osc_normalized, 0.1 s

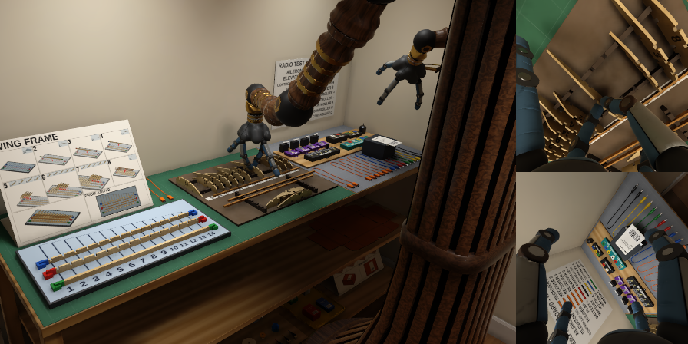R 485 -592 1092, 49 -41 -77, 12 90 -41, 195, tips 0 -110 179, 109 0 179, 0 109 179, -109 0 179. L 716 -1 808, 0 1 -100, 0 -100 -1, 0, tips 0 9 179, 145 0 158, 0 -9 179, -141 0 162. Base. Camera -478 1077 1483, 67 -62 -40, -66 -75 5

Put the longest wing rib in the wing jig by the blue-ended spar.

[0.000, 0.000, 0.000, 0.000, 0.000, 0.000, -1.00, 0.000, 0.000, 0.000, 0.000, 0.000, 0.000, 0.000, 0.000, 0.000, 0.000, 0.000, 0.000, 0.000, 0.000, 0.000, 0.000, 0.000, 0.000, 1.00, 0.000, -0.026, -0.027, -0.013, 0.000, 0.012, 0.000, 0.034, -0.042, 0.022, 0.000, 0.016, 0.000, 0.000, 0.000]
